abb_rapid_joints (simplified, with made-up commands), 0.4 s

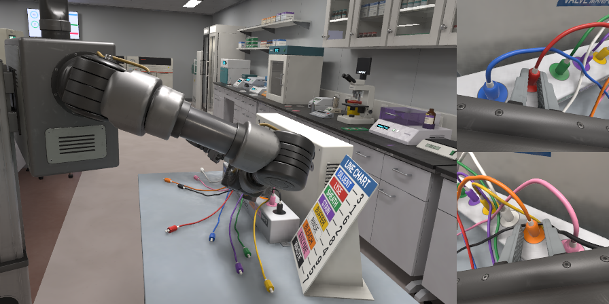R joints 69 34 -110 105 11 -50 -95, 626 -106 94, 81 34 -48, 39 -92 0, 31. L joints 69 36 -96 66 -8 17 -109, 730 185 94, 54 -71 -46, -80 -61 0, 15. Torso joints 814. Base. Camera -116 -952 519, 55 79 -25, 83 -56 5
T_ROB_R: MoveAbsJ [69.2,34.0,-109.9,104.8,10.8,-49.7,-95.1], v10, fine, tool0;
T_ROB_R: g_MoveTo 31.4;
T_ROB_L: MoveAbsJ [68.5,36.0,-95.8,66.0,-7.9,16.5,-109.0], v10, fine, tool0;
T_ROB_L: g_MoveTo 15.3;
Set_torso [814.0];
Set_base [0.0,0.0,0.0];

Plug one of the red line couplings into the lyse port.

T_ROB_R: MoveAbsJ [69.1,34.0,-110.0,104.6,10.9,-49.5,-95.1], v10, fine, tool0;
T_ROB_L: MoveAbsJ [69.6,36.0,-98.2,66.3,-6.3,16.5,-107.4], v30, fine, tool0;
T_ROB_L: g_MoveTo 0.3;
